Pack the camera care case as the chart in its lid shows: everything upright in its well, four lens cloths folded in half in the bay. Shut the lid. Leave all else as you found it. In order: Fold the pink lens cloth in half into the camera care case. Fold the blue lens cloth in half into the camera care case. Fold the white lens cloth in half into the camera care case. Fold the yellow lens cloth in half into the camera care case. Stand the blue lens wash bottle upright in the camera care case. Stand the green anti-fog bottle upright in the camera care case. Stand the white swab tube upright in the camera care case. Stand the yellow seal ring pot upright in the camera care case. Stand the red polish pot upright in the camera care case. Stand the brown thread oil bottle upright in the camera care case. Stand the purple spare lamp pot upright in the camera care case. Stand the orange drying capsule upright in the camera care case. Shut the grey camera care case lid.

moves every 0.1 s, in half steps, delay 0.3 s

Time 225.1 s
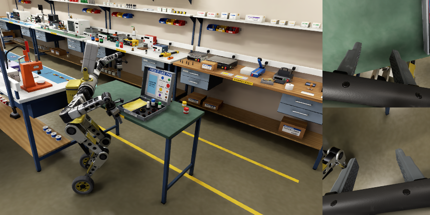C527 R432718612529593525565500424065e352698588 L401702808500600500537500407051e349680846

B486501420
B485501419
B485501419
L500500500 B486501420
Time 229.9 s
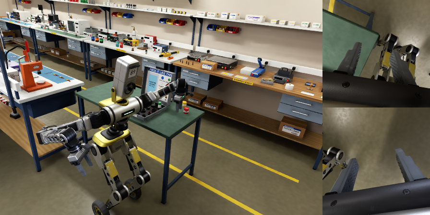C527 R415718481537593495486500401065e344698525 L542702635500600500455500411051e535680699

B574500500
B573500500
B573500501
B572500501
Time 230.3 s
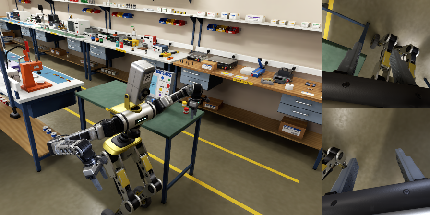C527 R443718456537593495486500401065e369698503 L569702610500600500455500411051e559680676

B570500500
B568500500
B566500500
B564500500
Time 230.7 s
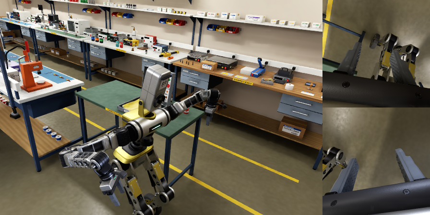C527 R464718437537593495486500401065e393698481 L590702591500600500455500411051e583680655

B562500500
B560500500
B557500500
B554500500
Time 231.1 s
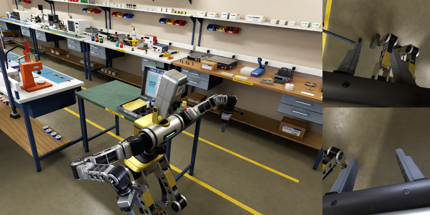C527 R488718415537593495486500401065e415698462 L614702570500600500455500411051e605680636

B552500500
B549500500
B546500500
B542500500
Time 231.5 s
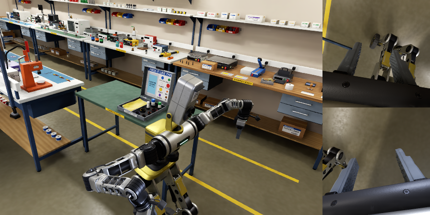C527 R506718399537593495486500401065e433698445 L633702553500600500455500411051e623680619

B539500500
B535500501
B532500501
B528500500
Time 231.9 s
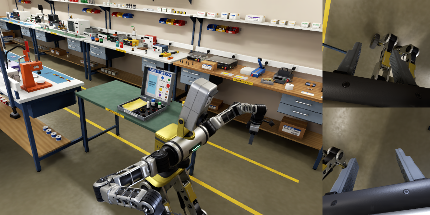C527 R521718386537593495486500401065e449698431 L647702540500600500455500411051e639680605

B524500499
B520500500
B517500500
B513500500
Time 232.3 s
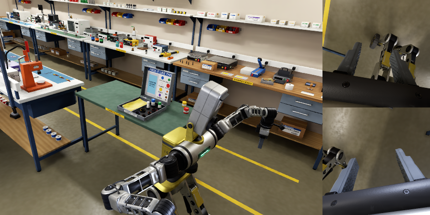C527 R531718377537593495486500401065e459698422 L657702531500600500455500411051e649680596

B509500500
B505500500
B502500501
B502500505
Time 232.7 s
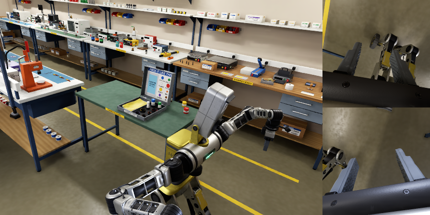C527 R536718372537593495486500401065e465698417 L662702527500600500455500411051e655680591

B505500512
B510500519
B514501525
R502500499 B516501531
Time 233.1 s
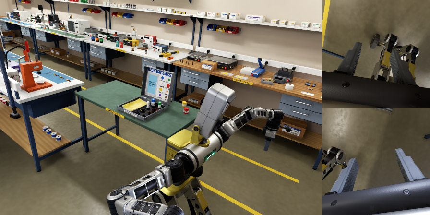C527 R538718371538593495487500401065e467698415 L663702527500600500456500410051e655680590

L501500502 B519501538
R502500499 B522500544
B525501549
B527501554
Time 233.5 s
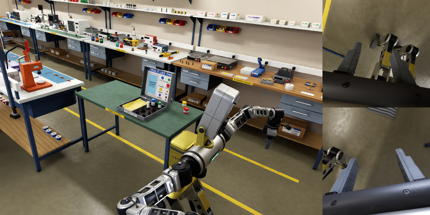C527 R552718367538593498494500400065e478698406 L666702531500600500462500408051e654680594

R501500502 B530502559
B532502564
B534502568
B536502572
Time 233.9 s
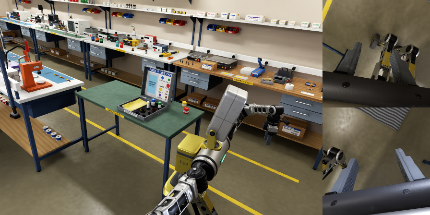C527 R587718362538593504511500401065e503698389 L670702543500600500478500402051e649680602

L499500503 B538503575
B539503578
B540503580
B541503582
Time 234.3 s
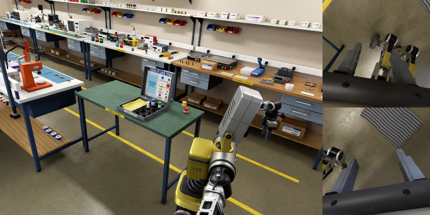C527 R630718364536593512531500405065e541698373 L673702558500600500499500400051e640680611

B542503583
B542503584
R501500502 B542504584
B542504584
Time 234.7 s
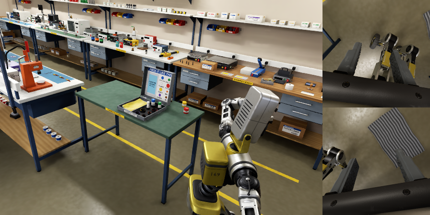C527 R678718377532593521554500416065e589698364 L673702576500600500524500403051e628680619

B542503584
B541503582
B540503580
B539503578
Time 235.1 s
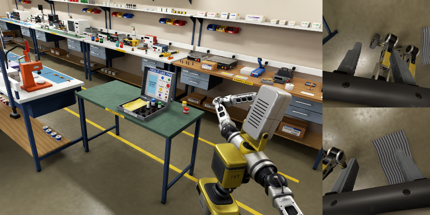C527 R724718404525593528573500432065e641698368 L668702595500600500547500412051e613680625

R500498500 B538502575
B536502572
B534502568
L500500500 B532502564
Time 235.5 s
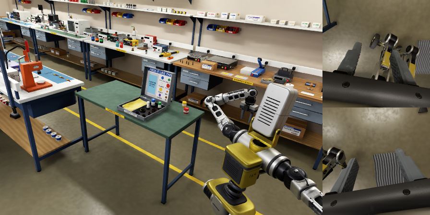C527 R755718433519593533586500449065e687698384 L660702608500600500565500424051e598680626

R499500498 B530502559
R499500498 B527501554
B524501549
B522501543
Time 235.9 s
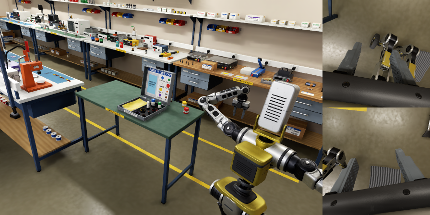C527 R782718473511593536596500471065e723698406 L648702621500600500581500441051e586680624

L500500500 B519501537
R499500498 B516500531
B512500526
L502500499 B509500519
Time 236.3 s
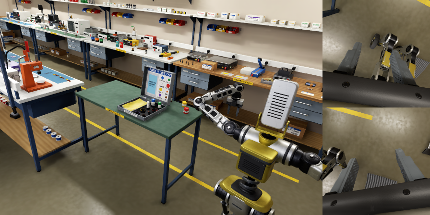C527 R793718499506593537599500484065e746698427 L640702627500600500588500453051e577680621

B506500512
R499500498 B503500505
B502500504
B504500508
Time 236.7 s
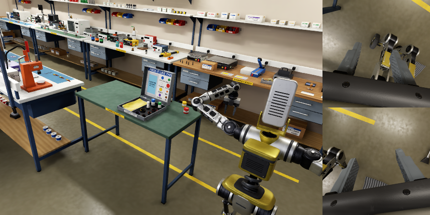C527 R797718513503593537600500491065e756698439 L636702630500600500592500460051e572680619

B507500514
B511500521
R501500502 B514501528
B517501534
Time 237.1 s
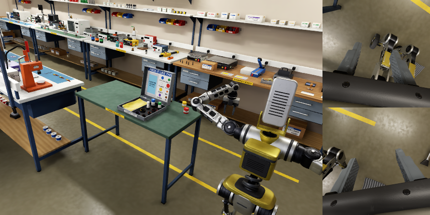C527 R798718517502593538600500494065e759698442 L634702630500600500592500462051e572680619

B520501540
R501500502 B523501546
L500500500 B525501552
B528501557
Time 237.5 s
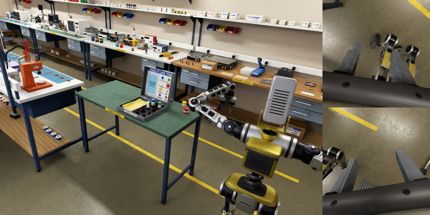C527 R801718535499593538600500503065e768698455 L628702633500600500595500470051e567680616

B530501561
B532502565
L498500501 B534503569
R498500501 B536503573
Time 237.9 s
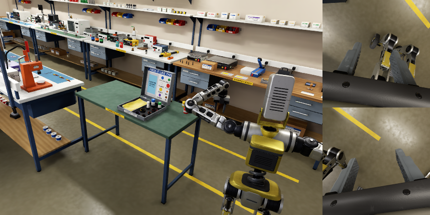C527 R804718568493593537598500519065e783698482 L617702637500600500599500486051e560680610

B538502577
B539502579
B540503581
L499502498 B541504583
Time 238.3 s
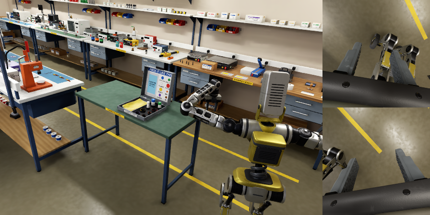C527 R798718611485593535592500539065e796698522 L601702638500600500600500507051e551680601

R498498501 B542503584
B542503584
B541503584
B541503584
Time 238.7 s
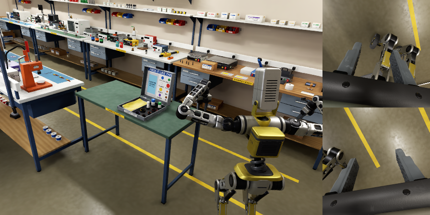C527 R783718653478593530581500558065e801698571 L585702636500600500596500529051e544680587

B541503583
B540503581
R500500500 B539503579
B538503577
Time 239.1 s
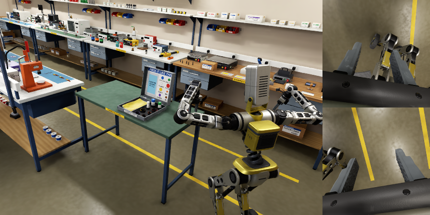C527 R751718701470593523561500579065e793698622 L565702629500600500584500555051e540680572

B536503574
B534502570
B532502566
R502500499 B531502562
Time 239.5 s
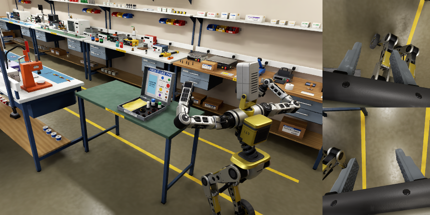C527 R714718733465593515541500591065e773698666 L551702618500600500568500573051e540680557

B529501557
L498500501 B526501551
B522501546
B519501541
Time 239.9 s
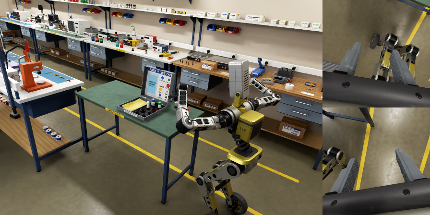C527 R683718750463593509524500597065e749698699 L542702609500600500554500584051e543680544

B517500535
R502500499 B514500528
L501500502 B511500522
B508500515
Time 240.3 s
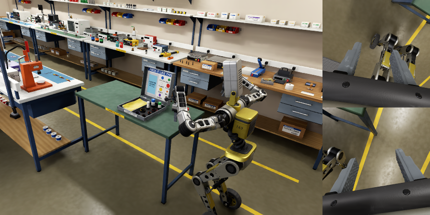C527 R655718760463593503510500600065e728698719 L536702600500600500542500591051e546680536

R503500501 L501500502 B505500509
R503500501
hold
hold
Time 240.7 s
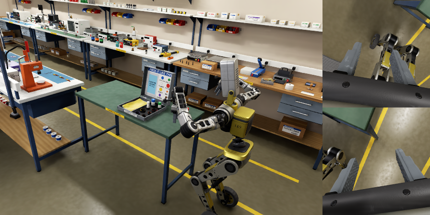C527 R641718763462593501503500600065e717698727 L534702595500600500535500594051e548680533

hold
hold
B501500501
B505500505
B509500507
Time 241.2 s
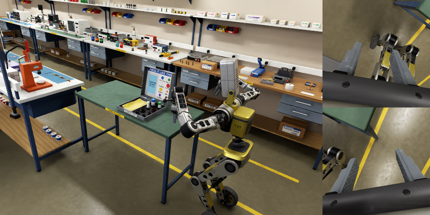C527 R641718763462593501502500600065e717698728 L534702595500600500535500594051e548680533

B507500505
hold
B500500501
B501500502
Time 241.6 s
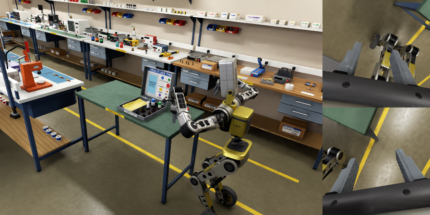C527 R638718764462593500501500600065e714698730 L533702595500600500533500594051e548680533

B503500503
B504500504
B505500504
B506500505
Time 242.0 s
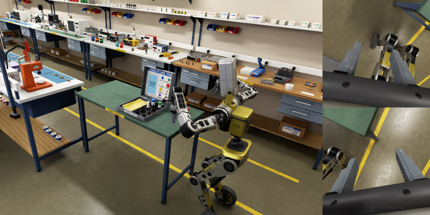C527 R636718765462593500501500600065e712698731 L532702595500600500533500594051e548680533

B507500506
B507500506
B508500507
B509500507
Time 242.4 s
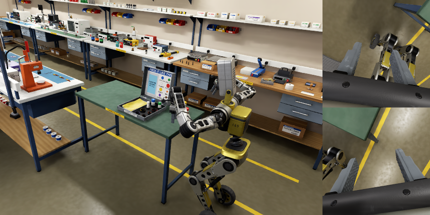C527 R632718766462593499499500600065e709698733 L530702595500600500531500595051e547680533

B509500508
B509500508
B510500509
B510500509
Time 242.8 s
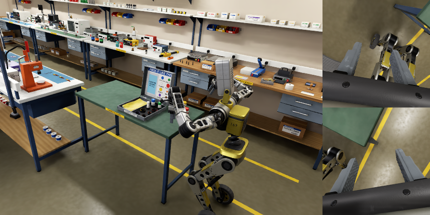C527 R626718768462593499497500600065e704698736 L528702595500600500529500596051e546680533

B510500509
B511500509
B511500510
B511500510
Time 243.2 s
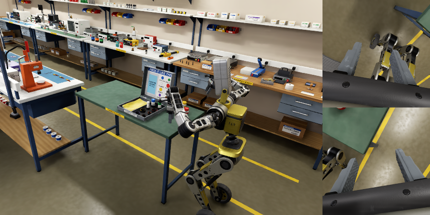C527 R618718770462593498494500600065e698698740 L525702594500600500527500596051e545680533

B511501509
B510501509
B510500509
B510500509
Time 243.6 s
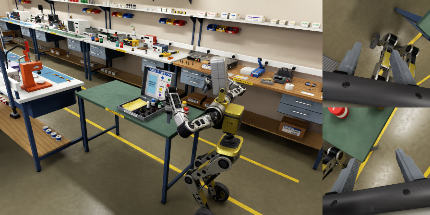C527 R610718772462593497491500600065e690698744 L522702593500600500524500597051e544680532

B510500508
B509500508
B508500507
B508500507
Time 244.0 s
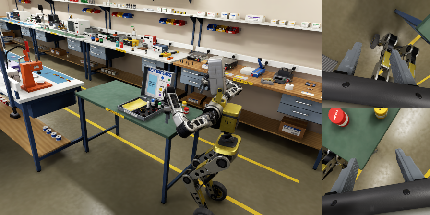C527 R603718773463593496489500599065e683698748 L519702592500600500521500598051e542680532

B507500506
B506500506
B506500505
B505500504
